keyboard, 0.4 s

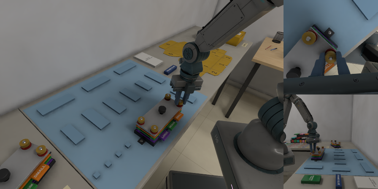R 203 456 527, 0 100 0, 98 0 19, 23. Base. Camera 543, 5 63 77, 100 -9 0

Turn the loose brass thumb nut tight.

> e51 x10
